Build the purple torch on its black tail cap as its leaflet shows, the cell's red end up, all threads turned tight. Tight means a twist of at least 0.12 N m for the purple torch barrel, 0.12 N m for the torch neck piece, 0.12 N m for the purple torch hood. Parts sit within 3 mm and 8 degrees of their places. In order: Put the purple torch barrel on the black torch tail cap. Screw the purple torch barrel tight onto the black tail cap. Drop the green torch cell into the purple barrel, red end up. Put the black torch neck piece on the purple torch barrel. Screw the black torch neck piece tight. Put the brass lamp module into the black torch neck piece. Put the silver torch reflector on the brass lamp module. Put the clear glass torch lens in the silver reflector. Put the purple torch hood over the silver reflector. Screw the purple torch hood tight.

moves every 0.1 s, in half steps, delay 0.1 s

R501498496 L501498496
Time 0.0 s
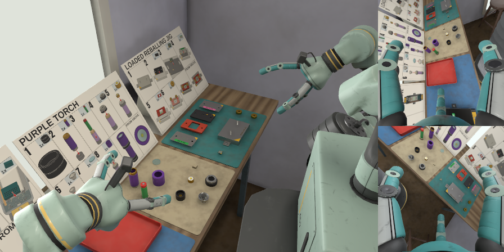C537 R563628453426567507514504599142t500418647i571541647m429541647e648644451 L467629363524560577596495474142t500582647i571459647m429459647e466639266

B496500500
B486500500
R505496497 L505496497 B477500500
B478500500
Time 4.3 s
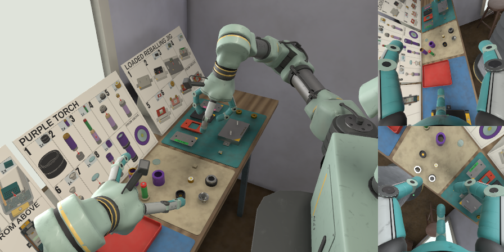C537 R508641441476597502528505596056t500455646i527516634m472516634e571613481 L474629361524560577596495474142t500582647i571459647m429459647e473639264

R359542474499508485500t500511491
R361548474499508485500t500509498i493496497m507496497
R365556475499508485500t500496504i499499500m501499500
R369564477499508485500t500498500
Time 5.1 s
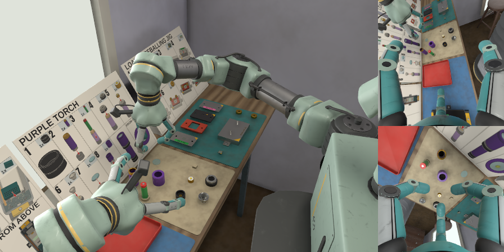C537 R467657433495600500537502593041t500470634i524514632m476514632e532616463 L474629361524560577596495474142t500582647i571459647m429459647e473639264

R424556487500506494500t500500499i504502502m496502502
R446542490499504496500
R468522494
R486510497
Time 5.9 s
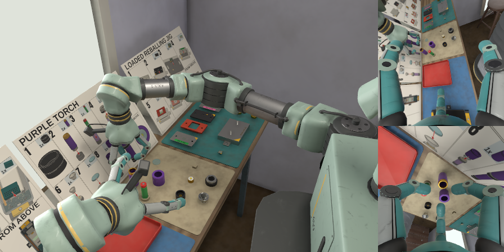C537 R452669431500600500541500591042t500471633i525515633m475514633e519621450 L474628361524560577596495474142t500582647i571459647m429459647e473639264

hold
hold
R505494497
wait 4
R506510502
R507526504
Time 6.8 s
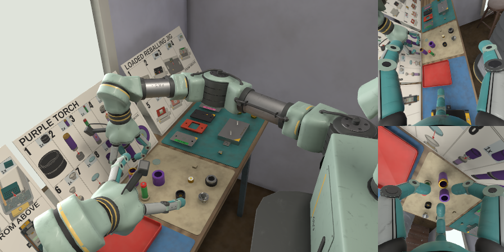C537 R452669431500600500541500591042t500471633i525515633m475514633e519621451 L474628361524560577596495474142t500582647i571459647m429459647e473639264

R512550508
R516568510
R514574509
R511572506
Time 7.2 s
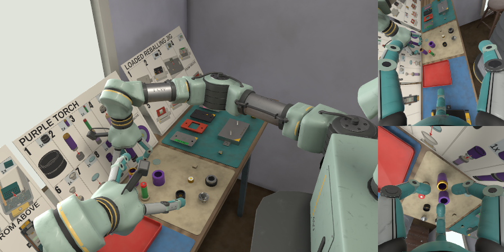C537 R453674432500600500541500591042t500471633i525515633m475514633e520624452 L474628361524560577596495474142t500582647i571459647m429459647e473639264

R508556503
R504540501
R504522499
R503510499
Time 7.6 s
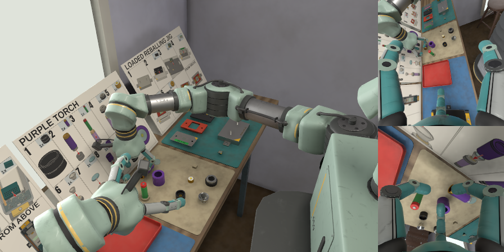C537 R454685433500600500541500591042t500471633i525515633m475514633e522631453 L474629361524560577596495474142t500582647i571459647m429459647e473639264

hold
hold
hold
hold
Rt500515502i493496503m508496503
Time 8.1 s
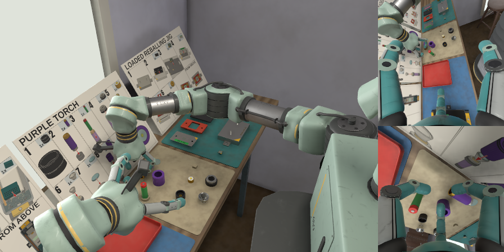C537 R454686433500600500541500591042t500471633i525515633m475514633e522632453 L474628361524560577596495474142t500582647i571459647m429459647e473639264

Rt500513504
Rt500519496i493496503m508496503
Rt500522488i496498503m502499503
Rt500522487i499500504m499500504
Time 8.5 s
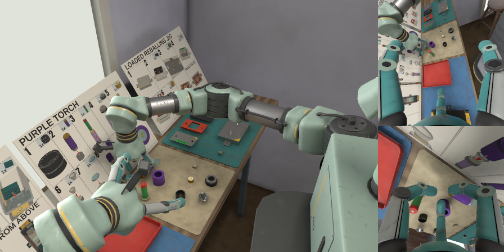C537 R454686433500600500541500591022t500486635i519511636m482511636e522632453 L474628361524560577596495474142t500582647i571459647m429459647e473639264

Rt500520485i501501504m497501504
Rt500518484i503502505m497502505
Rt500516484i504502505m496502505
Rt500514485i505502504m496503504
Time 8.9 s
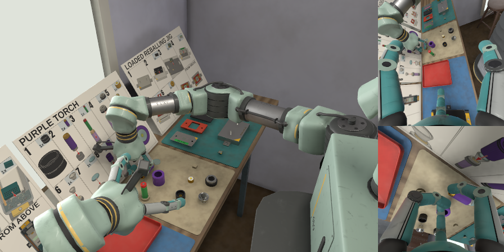C537 R454686433500600500541500591024t500513616i520512641m480512641e522632453 L474628361524560577596495474142t500582647i571459647m429459647e473639264

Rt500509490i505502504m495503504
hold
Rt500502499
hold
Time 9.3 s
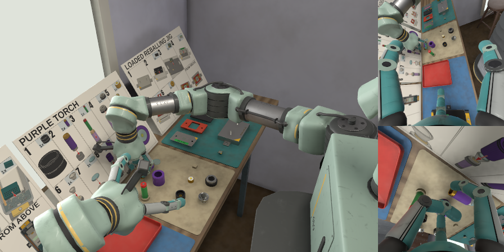C537 R454686433500600500541500591041t500527601i526514646m474515646e522632453 L474628361524560577596495474142t500582647i571459647m429459647e473639264

Rt500501501
R503496499500502500500t500501500
R504486499503510499500t500500501
R507478498505524497500
R509472499511554498500
R509472499516582497500
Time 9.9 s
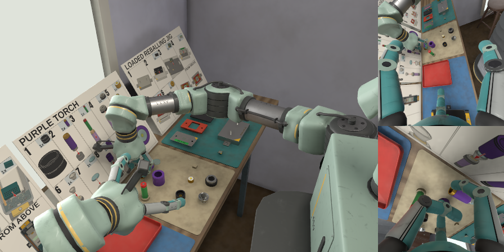C537 R454685433501600501545499589043t500528603i526515647m474515647e522631453 L474629361524560577596495474142t500582647i571459647m429459647e473639264

R509474499522608497500e476468477
R510474501528622499500e475456475
R512476502531630502500e477450475
R515476507533634507500e477456475
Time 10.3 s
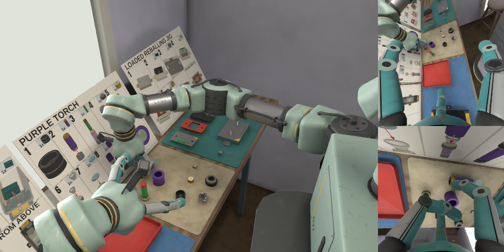C537 R455682433505599509580491559043t500528603i526515647m474515647e520627451 L474628361524560577596495474142t500582647i571459647m429459647e473639264

R516480510536634512500e479462476
R517484512539634517500e479464474 Le500498500
R516490516540632520500e479466474 Le500500500
R515496518542630525500e478470471
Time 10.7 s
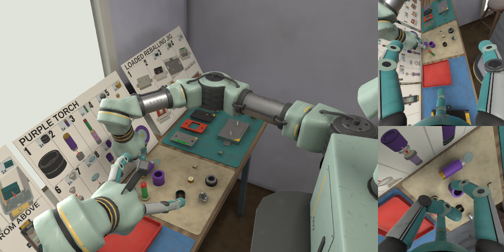C537 R457679435511597522599491492043t500528603i526515647m474515647e517620448 L474628361524560577596495474142t500582647i571459647m429459647e473639264

R513502517544628527500e479480470
R509508518546628532500e474486464
R507512517549626536500e472492459
R505516516552624541500e470496456
